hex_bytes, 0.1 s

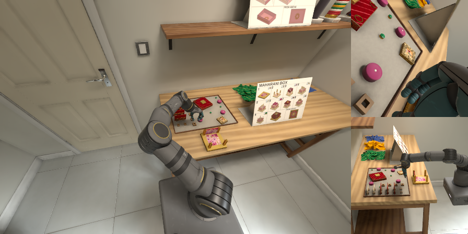R 136 585 505, 5 99 -10, 98 -3 20, 23, tips 13 22 104, 18 57 105, 4 57 106. Base. Camera 681, 0 75 67, 100 0 0

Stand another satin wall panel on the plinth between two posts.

8647BD7FD7D7808667B88800800800800800800800800800800800800
